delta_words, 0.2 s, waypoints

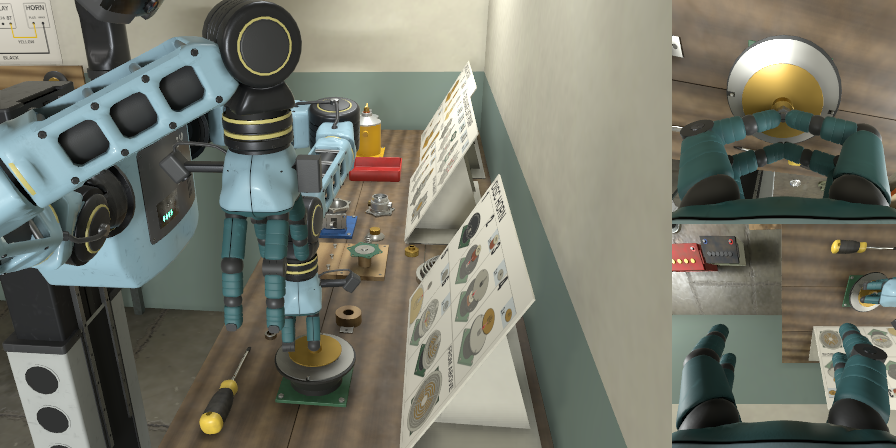R -71 292 527, 0 100 0, 12 0 99, 112, tips 19 -66 131, 19 66 131, -19 66 131, -19 -66 131. L -69 576 814, 0 100 0, 4 0 -100, 3, tips 19 9 107, 19 -11 107, -19 -5 106, -19 4 107. Base. Camera 644, -1 41 91, 100 3 0

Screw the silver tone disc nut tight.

R right 0 tipaway 0t500500500i500500500m500500500r500500500 L right 3 down 1 away 13 cw 37 close 3t500483484i500523475m500521475r500479474 B500500500
